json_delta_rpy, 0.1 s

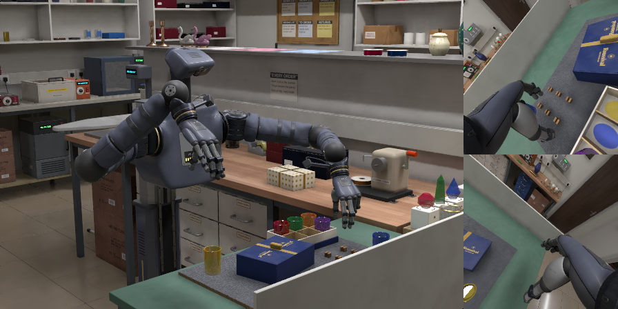R 549 -308 356, 0 0 -100, 100 0 0, 96, tips 15 -12 123, 21 106 124, 4 106 125, -13 107 122, -28 104 102. L 610 194 121, -1 1 -100, -87 49 1, 77, tips 15 -1 124, 24 -93 125, 7 -93 126, -10 -40 65, -21 -39 60. Base. Camera 1796 -1343 737, -73 66 -21, 67 74 -1

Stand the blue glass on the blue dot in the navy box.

{"left": {"position": {"x": 18.2, "y": 10.0, "z": -0.6}, "rotation": {"roll": -0.1, "pitch": -0.2, "yaw": 1.9}}}
